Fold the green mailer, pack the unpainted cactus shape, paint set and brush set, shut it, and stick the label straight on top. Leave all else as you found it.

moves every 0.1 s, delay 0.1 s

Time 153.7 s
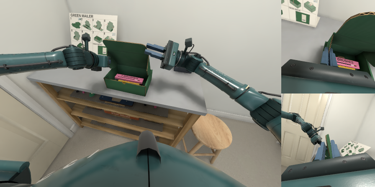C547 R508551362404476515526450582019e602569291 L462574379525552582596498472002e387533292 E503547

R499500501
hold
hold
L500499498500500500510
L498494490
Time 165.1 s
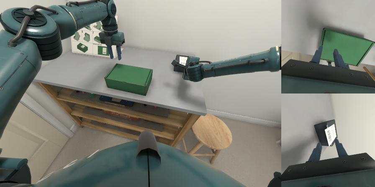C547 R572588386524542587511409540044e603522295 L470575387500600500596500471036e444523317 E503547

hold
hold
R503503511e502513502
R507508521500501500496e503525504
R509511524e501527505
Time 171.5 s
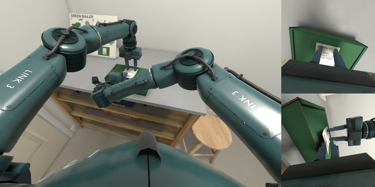C547 R484587364528526592507403525014e535539307 L491592384500600500596500471036e456532317 E503547

R513483478500499500540
R534475482500499500540 L500501501
R546471487500500500538e544469506 L501495500
R547471490 L499490497
R544472492 L496490488
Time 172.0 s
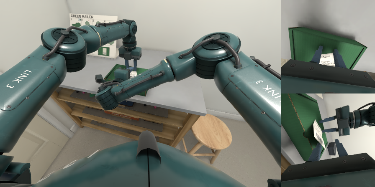C546 R492578356528525593507403524045e547530310 L491592384501600500596499471036e456532317 E503547

R540474493 L493494478e463474498
R532480495 L493501476
R518489497 L495508484
L499512493
L500510499
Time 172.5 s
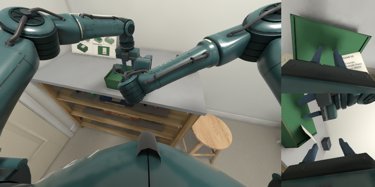C546 R512565352528526593507403525070e565520308 L488589376500600500596500471036e442523317 E503547

L500502500
L500492499
L498487492
L493491478
R500500500 L491500471e473484493
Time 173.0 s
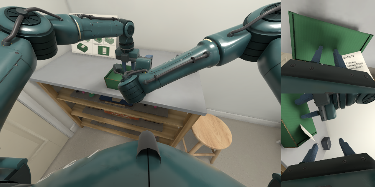C547 R512565352528526592507403525070e565520308 L488589373500600500596500471036e440522316 E503547

L494508480
L498511492
L500510498
L500505500
hold
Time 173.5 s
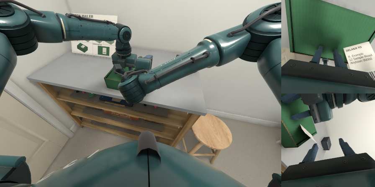C547 R512565352528526592507403525070e565520308 L485592365500600500596500471036e432519315 E503547

hold
hold
hold
hold
L499478500
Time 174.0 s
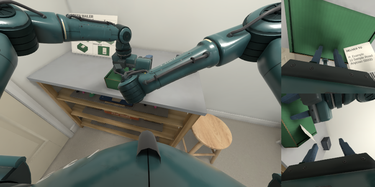C546 R513565352528525592507403524070e565520308 L485592365500600500596500471036e432519315 E503547

L497457499500500500540
L488447497500500500540e491474489
L478452495500500500540e484475486
L469457494500500500540e477479485
L468463493
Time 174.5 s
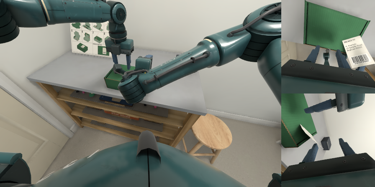C547 R512565352528525593507403524070e565520308 L480572364500600500596500471058e428509310 E503547

L479477495
L492492498
hold
hold
hold
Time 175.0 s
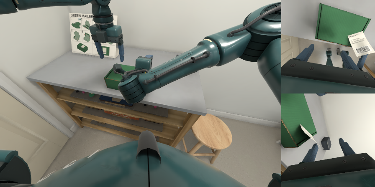C547 R512565352528525592507403524070e565520308 L471562362500600500596500471089e421505306 E503547

hold
R500502502496495501493
R499504503492490502486
R499505503490487502500
R498505503490487502492
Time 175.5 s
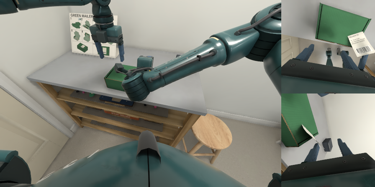C547 R512566353522531593507405530056e570519307 L471562362500600500596500471089e421505306 E503547

R498505503490487501500
R498505502490487501494e525494492
R498504501491487500500
R498504501491487500493
R498505501490486499500
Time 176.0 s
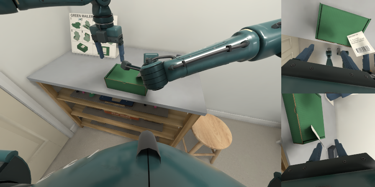C547 R511569354499548588499412548042e583517304 L471562362500600500596500471089e421505306 E503547

R498505500490487499493
R498504500490487498500
R499504500491488498500
R500503500495492499500
R499501499498497500500
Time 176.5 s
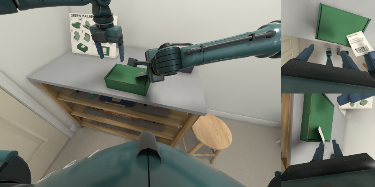C547 R510571354481563575484422561028e592516299 L471562362500600500596500471089e421505306 E503547

hold
R500500500
hold
hold
hold
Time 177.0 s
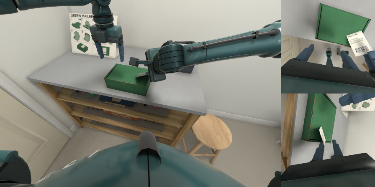C547 R510571354479564574482423562028e593516299 L471562362500600500596500471089e421505306 E503547

R501501500
hold
hold
hold
R500502499500500500492
R500503498500500500484
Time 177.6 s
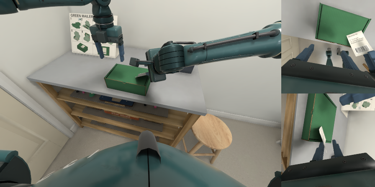C547 R511572354479564574482423562028e594517299 L471562362500600500596500471089e421505306 E503547

R501504498
R501504498500500500492
R501504498
R500504498500500500495
R500503499
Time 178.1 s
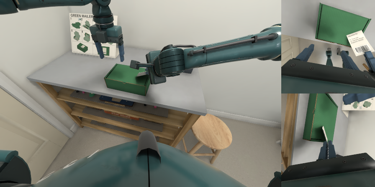C547 R511573353479564574482423562004e594518299 L471562362500600500596500471089e421505306 E503547

R500502499
hold
hold
hold
hold
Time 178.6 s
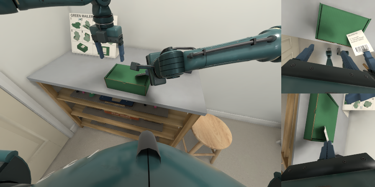C547 R511574352479564574482423562000e594518299 L471562362500600500596500471089e421505306 E503547

hold
hold
hold
R500499500
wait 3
R493486503511505502500 L498512523500500500460
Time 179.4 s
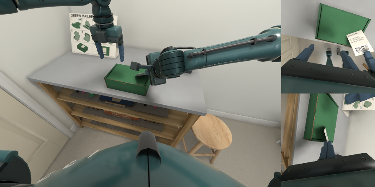C547 R511574352479564574482423562000e594518299 L471562362500600500596500471089e421505306 E503547

R485474506520511504500e473496511 L496523545500500500460
R479479508519514503500 L496527548499500500460
R479490508514515502500 L496522541500500500460
R479496507510515501500 L497518536501500501466
R475500510510517501500 L498513525
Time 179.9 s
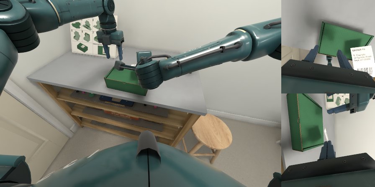C547 R503566355494541591496409541000e579518305 L470573382500600499596499471056e434517314 E503547

R469503513510519500500 L500506511
R466507513509520499500
R467509513508520499500
R477508509505513499500 L500500500
R490504504502505500500
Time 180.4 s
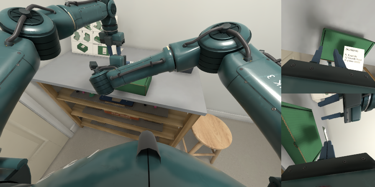C547 R487569362526526593507403525000e546527309 L470575387500600500596500471036e443523317 E503547

hold
R501500500
hold
R500509500e496500499
R499521501e496510500
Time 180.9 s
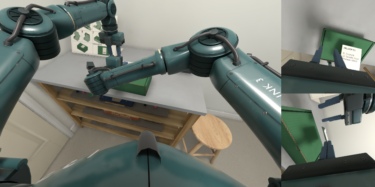C547 R485569363528525593508403524000e541529308 L470575387500600500596500471036e443523317 E503547

R499527500e493515500 L510504499
R499529499e494517500 L524509498e514502500
R500526498 L533512496e520505501
R500522498 L534512496e522506501
R499516498 L533513496
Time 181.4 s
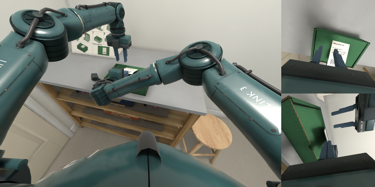C547 R485583362528525593508403524000e538536308 L480578385500600500596500471036e448524317 E503547

R499512498 L533513497
R500507499 L524518498
L510525499
L501524500
L499518500
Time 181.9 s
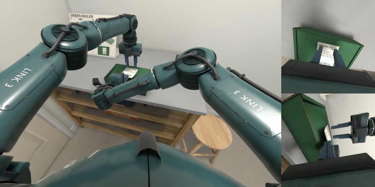C547 R485587362528525593507403524000e537540308 L491589384499600500596501471036e457530317 E503547

L500511500
L500507500
L500508500
hold
hold
R500498499500501500513
